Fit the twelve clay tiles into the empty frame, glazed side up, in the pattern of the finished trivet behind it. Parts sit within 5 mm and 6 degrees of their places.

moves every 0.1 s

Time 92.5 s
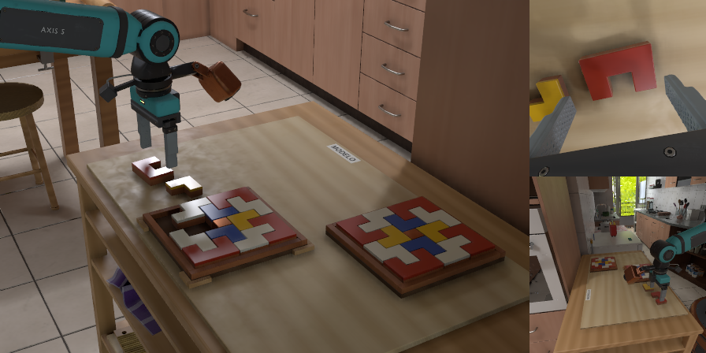C528 R448664579500600500443500582094

hold
R498500501
hold
hold
hold
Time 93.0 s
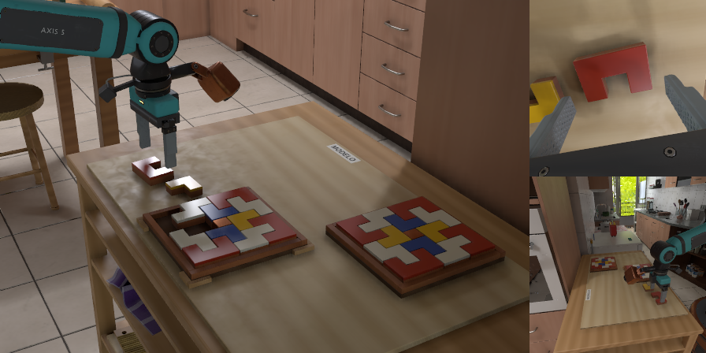C528 R448665580500600500443500582094

R499503499
R499508498
R499512498
R500513498
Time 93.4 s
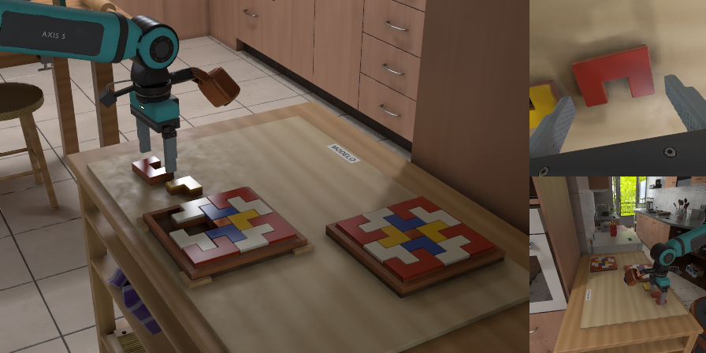C528 R448668580500600500443500582094

R499510499
R499507499
R499503499
R500501499500501500477
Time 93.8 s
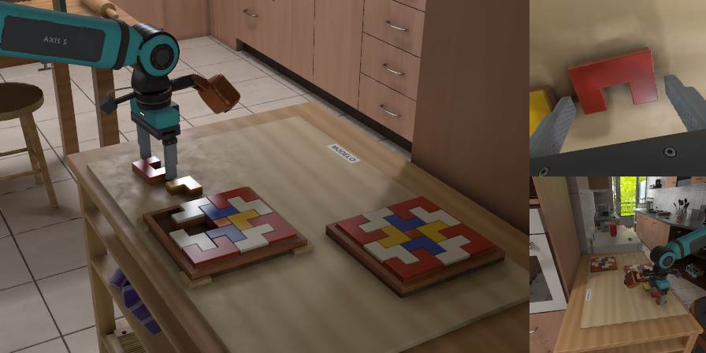C528 R448671580500600500443500582093

hold
hold
hold
R499497499
R499492499500500500493
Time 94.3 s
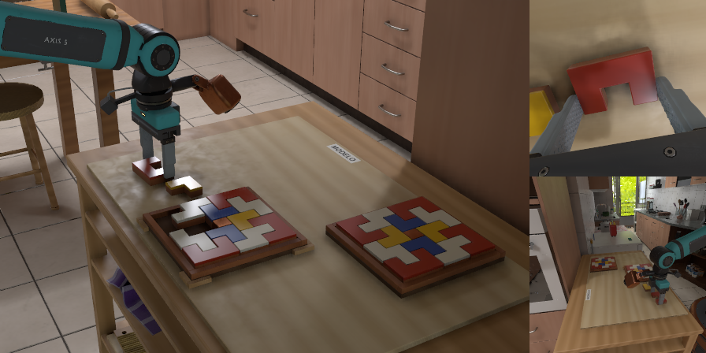C528 R448671580500600500444500583076

R499485499
R500477495
R502473489
R506474476500501500500
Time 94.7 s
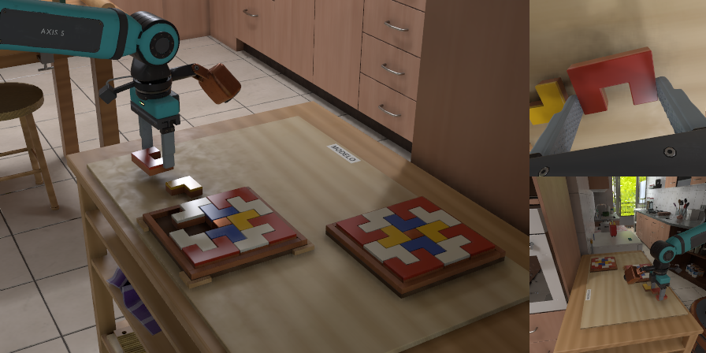C528 R448664578500600500444500583076

R511478462500502500500
R516484444500503500500
R520489431500504500500
R522495423500504500500
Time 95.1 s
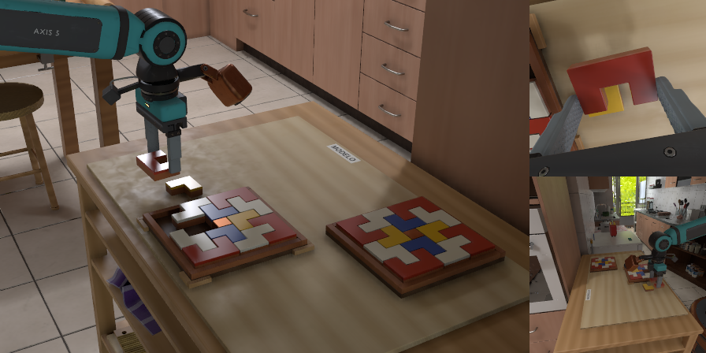C528 R454659560499600501447499585076

R523500422499504500500
R520505428499503500500
R517508437499503499500
R513509452
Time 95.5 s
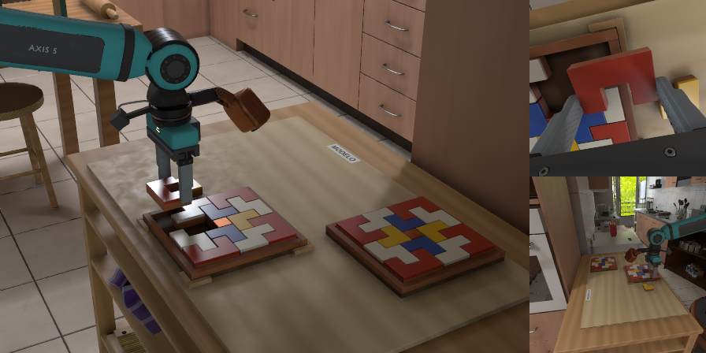C528 R461661536499600501451499587076

R509508465499502499500
R506506479
R503503488
hold
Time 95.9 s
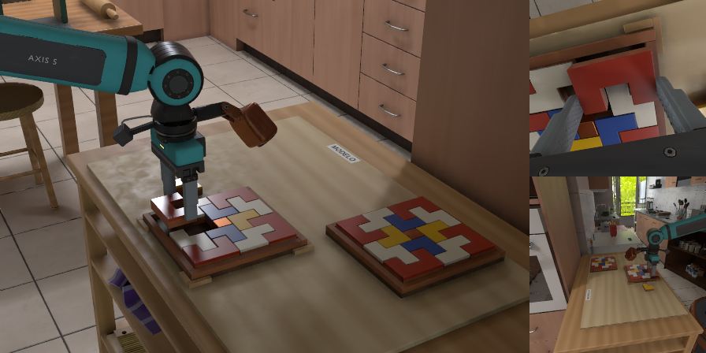C528 R464663529500600500452500588076

hold
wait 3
R499500500
R499501500500501500500
R499502500
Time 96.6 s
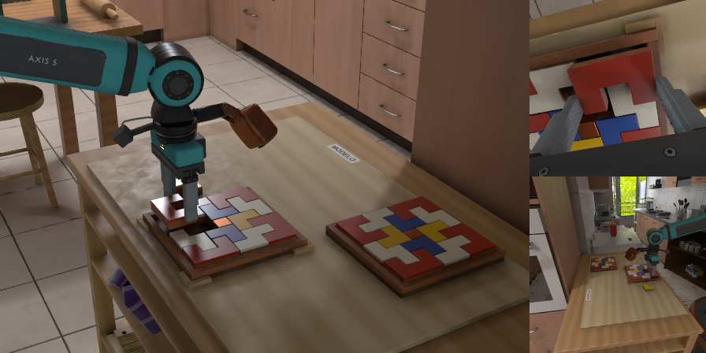C528 R464663529500600500452500588076

R499503499
R499504499
R499505499
R499506500
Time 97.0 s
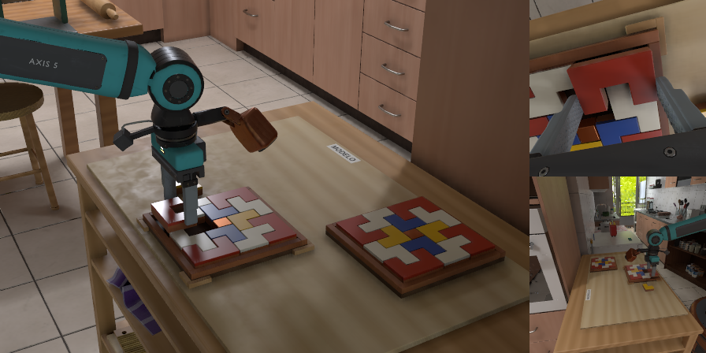C528 R463665529500600500452500588076

R499506500
R499505500
R499505499
R499504499
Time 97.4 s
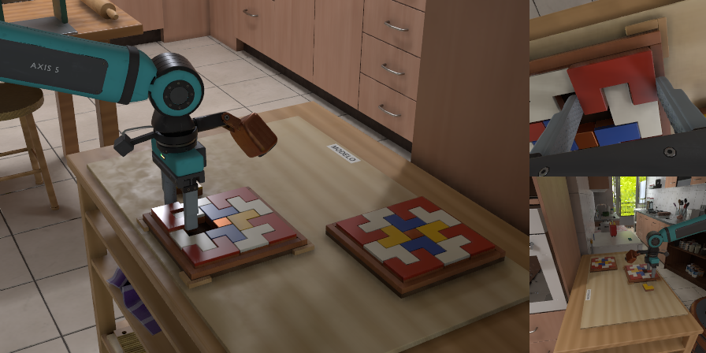C528 R463667529500600500452500588076

R499503499
hold
R500500500500500500510
R500499500500500500506
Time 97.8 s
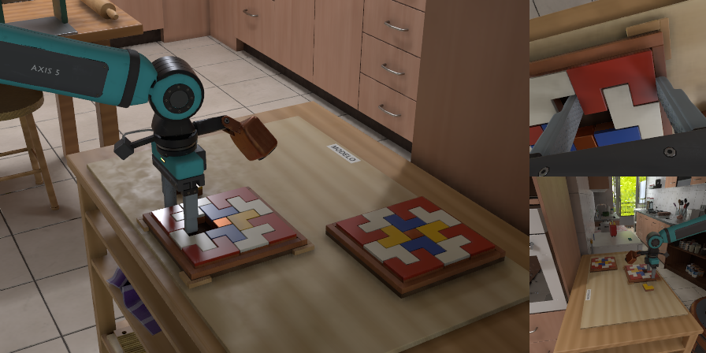C528 R463669529500600500452500588080

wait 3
R499499499
hold
hold
R499493500
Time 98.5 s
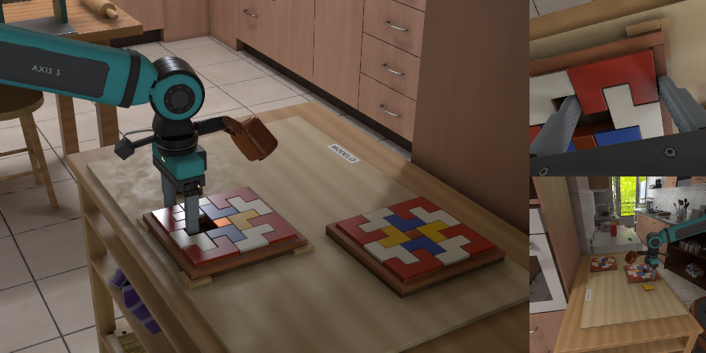C528 R464669529500600500452500588082

R499487500
R499479503
R499477508500499500485
R500481520
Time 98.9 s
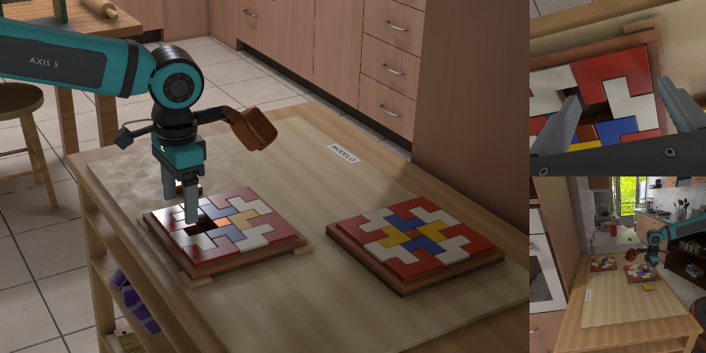C528 R464663530500600500452500588070

R500488532500498500500
R501495548500498500500
R501499558500497500500
R501503560501497500500
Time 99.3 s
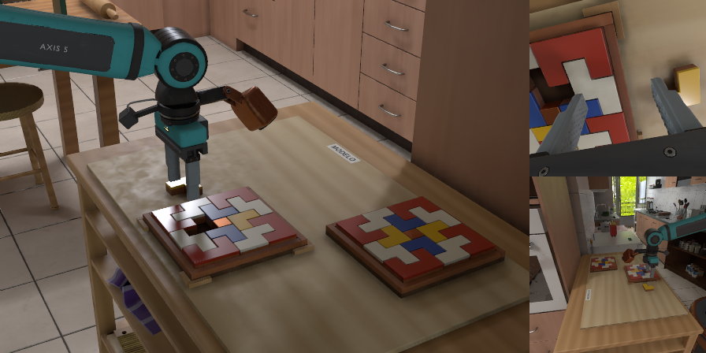C528 R464661544500600499450501587067

R501507553
R500508540501498500500
R500507528
R500505517
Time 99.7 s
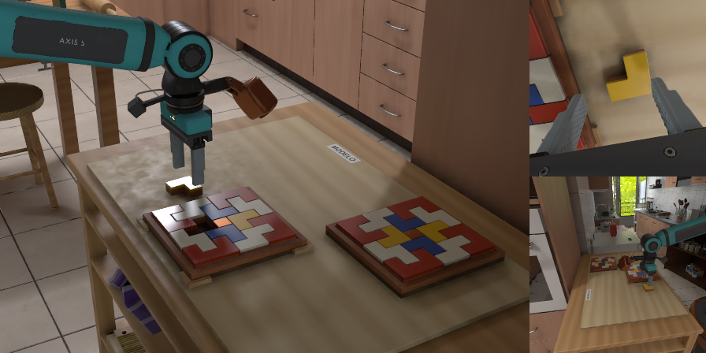C528 R464664559500600500448500585067

R500502509
R499501504
hold
hold
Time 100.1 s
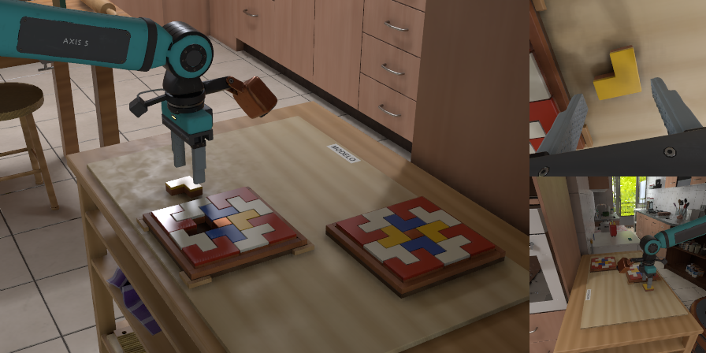C528 R464665562500600500448500585067

hold
hold
hold
R500498498
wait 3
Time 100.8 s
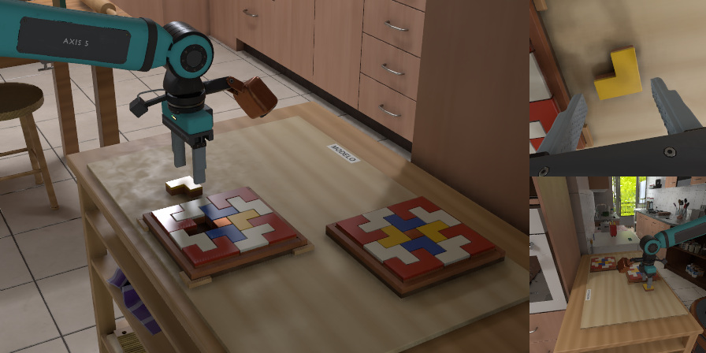C528 R465665562500600500448500585067

hold
R499503499500499500500
R499508499
R499512500
R499512500
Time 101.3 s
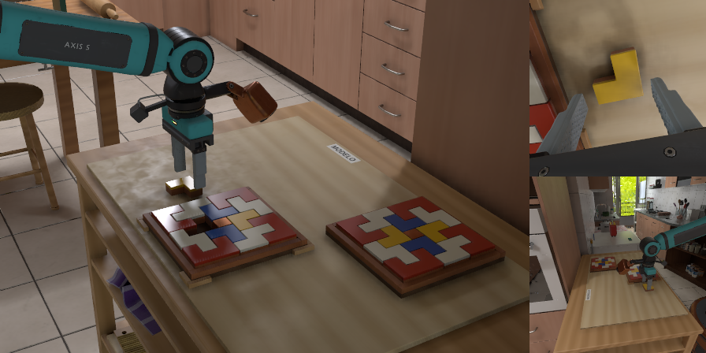C528 R465667562500600500447500585067

R499509500
R499506499
hold
R499500499500500500477
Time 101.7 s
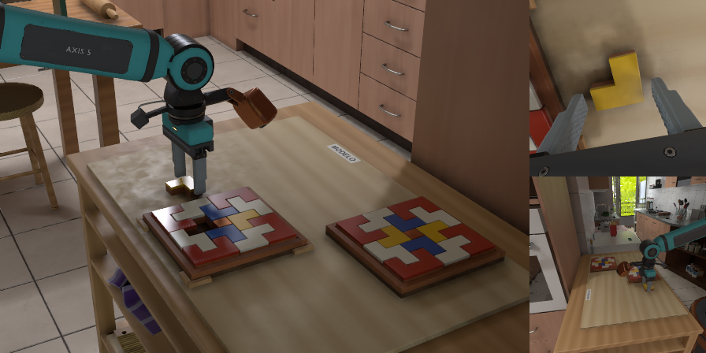C528 R464670562500600500447500585067

R499499499
hold
hold
R499498499
R499493499500500500493
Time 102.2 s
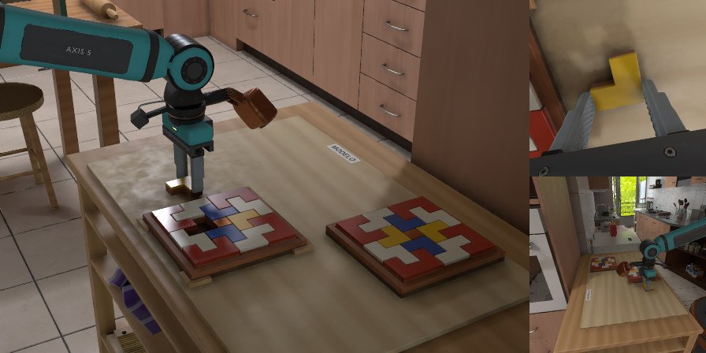C528 R464670562500600500447500585050

R499486498500500500504
R500477497500502500500
R500473494500505500500
R501474489500512500500
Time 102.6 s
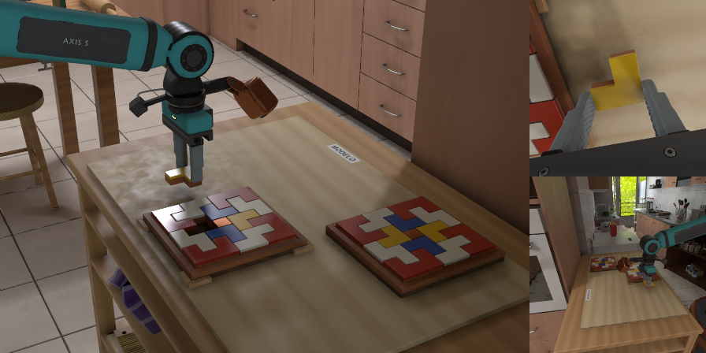C528 R465663561499600500450500586050

R503477482500519500500
R504484474500528500500
R505489467500534500500
R506494463500537500500
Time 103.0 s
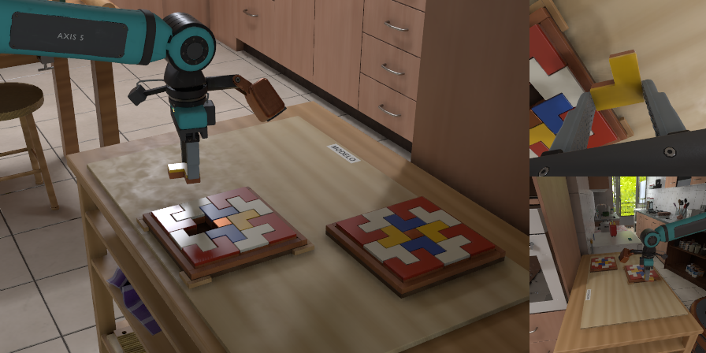C528 R466658552499600500481499598050

R506497462500538499500
R506499462499538500500
R506499462499539500500
R506498462499539500500
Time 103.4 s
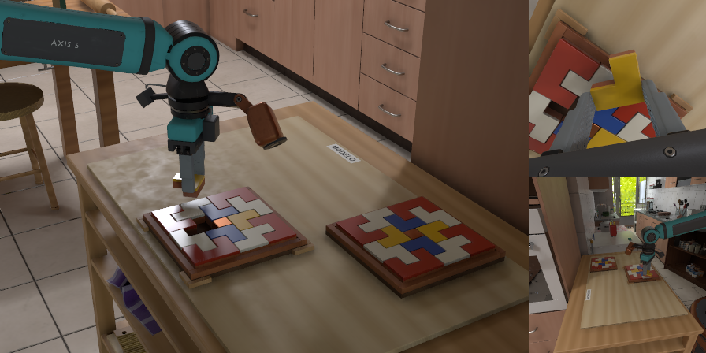C528 R469658540499600500526500596050

R506498462500539500500
R506500462500538500500
R506502463500538500500
R505506466499536500500
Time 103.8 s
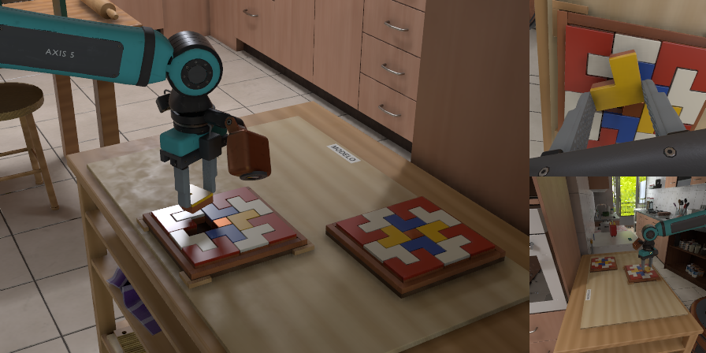C528 R471659527500600501567499575050

R504508471499533500500
R503508478499526500500
R502507485499519500500
R501505491500511500500
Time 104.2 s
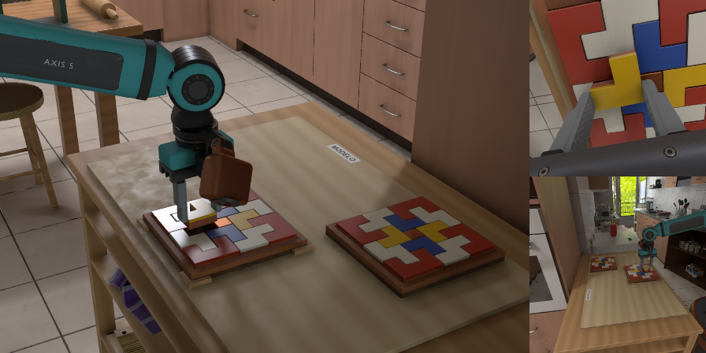C528 R472662520500600500586500551050

R500503495500506500500
hold
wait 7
R499499501
R499500501
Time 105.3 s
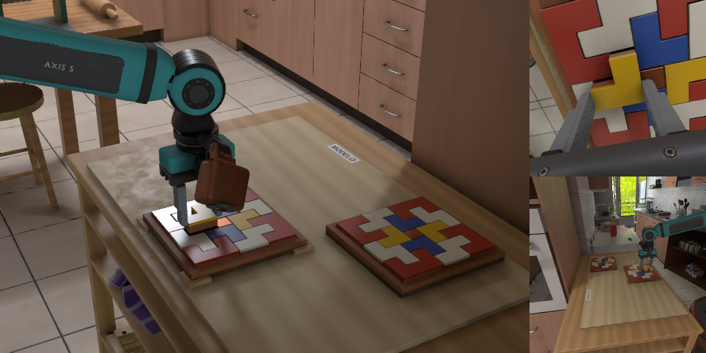C528 R472662519500600500588500548050

R499501501
R500502500
R500503500
R499504499
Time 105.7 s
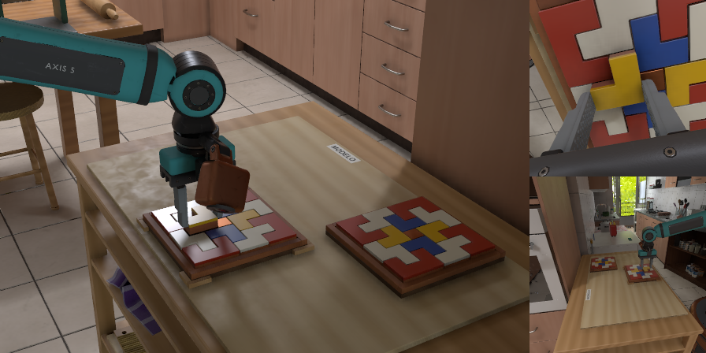C528 R473663519500600500588500548050

R499505499
R499505499
R499504500
R499504500
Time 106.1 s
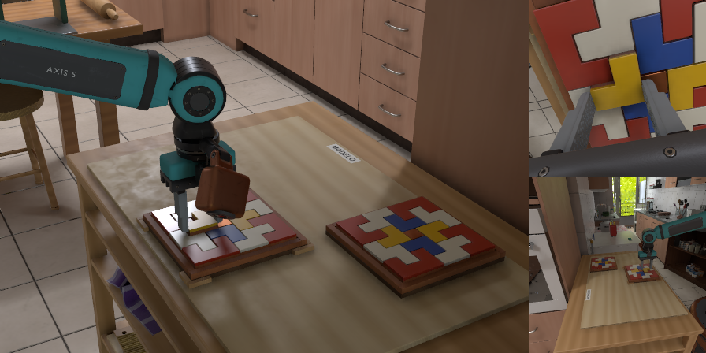C528 R473666519500600500588500548050

R499502500
R499501500
R499500500500500500510
R499500500500500500506
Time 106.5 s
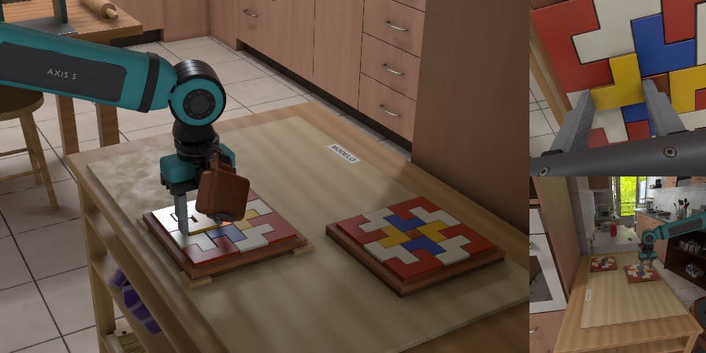C528 R473667519500600500588500548054

hold
hold
hold
hold
R499493499
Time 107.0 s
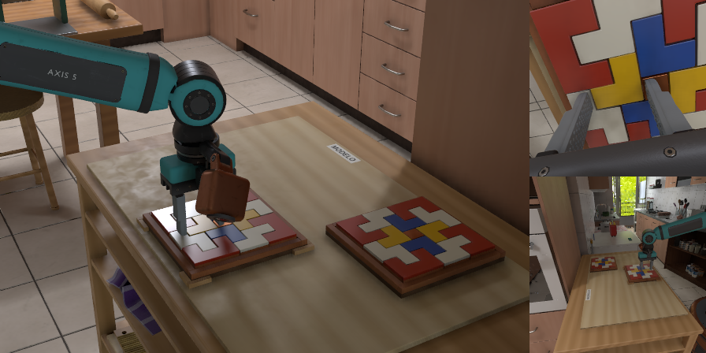C528 R473667519500600500588500548056

R499486499
R497476499
R493468499500500499540
R486460497500500500540
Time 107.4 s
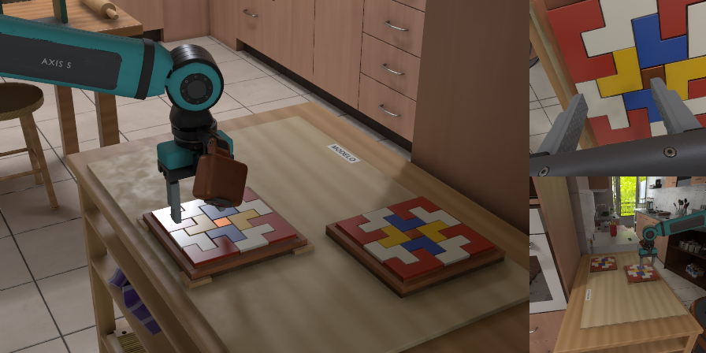C528 R471659519500600500588500548078

R478456495500500500540
R471456493500500500522
R467460492
R469468492
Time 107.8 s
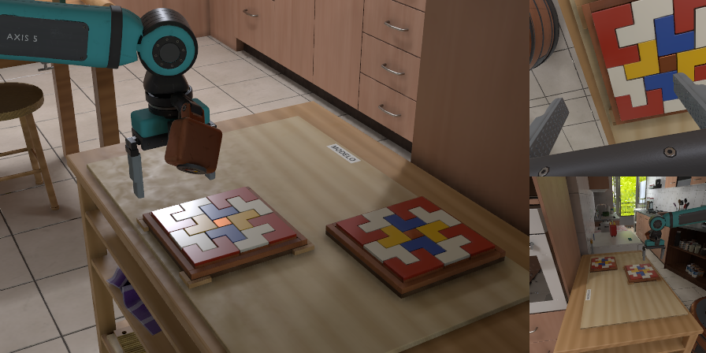C528 R462645517500600500588499548110

R474476494
R481484495
R487489497
hold
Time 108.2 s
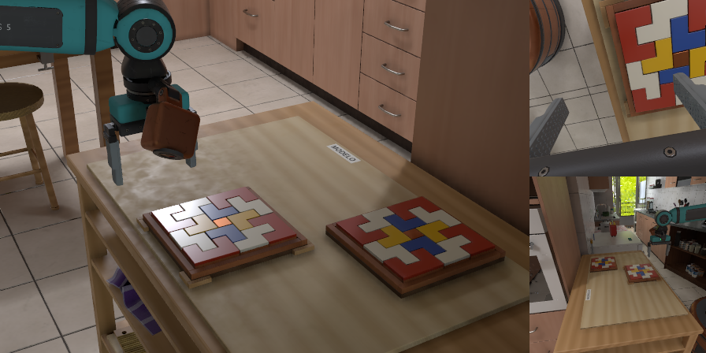C528 R456640515500600500588500548110

hold
hold
hold
hold
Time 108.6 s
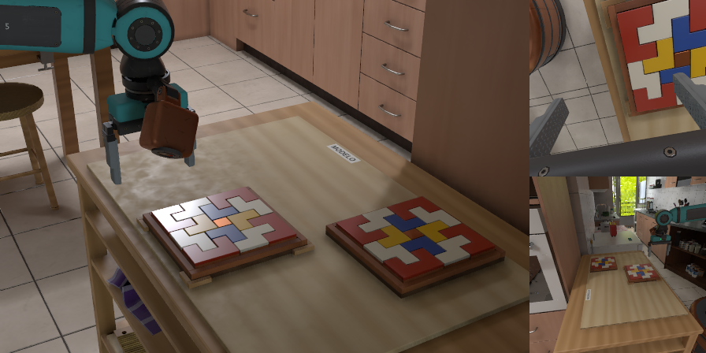C528 R456639515500600500588500548110

hold
hold
hold
hold
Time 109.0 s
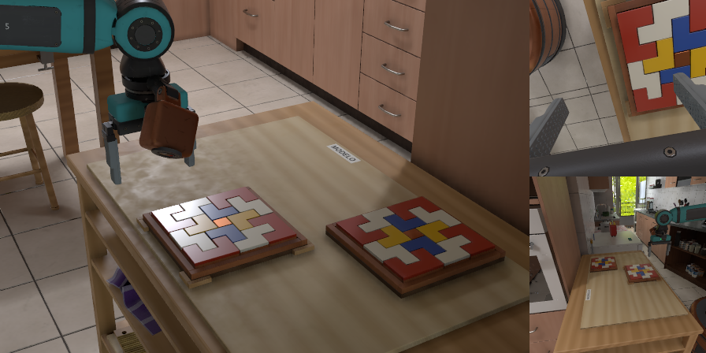C528 R456639515500600500588500548110

done
